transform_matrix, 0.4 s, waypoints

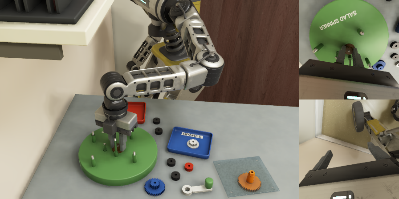R 42 -272 459, 0 0 -100, 0 100 0, 110. L 432 488 884, 0 0 -100, -60 80 0, 22. Base. Camera 660 1136 1532, -37 -73 -58, -89 45 0
right matrix: -1.000 0.001 0.000 0.042 0.001 1.000 0.002 -0.272 0.000 0.002 -1.000 0.459; gripper: 0.110
left matrix: -0.797 -0.604 -0.004 0.432 -0.604 0.797 -0.001 0.488 0.003 0.002 -1.000 0.884; gripper: 0.022
base: 0.000 0.000 0.000

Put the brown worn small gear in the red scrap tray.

left matrix: -0.798 -0.603 -0.004 0.432 -0.603 0.798 0.000 0.488 0.003 0.002 -1.000 0.904; gripper: 0.000
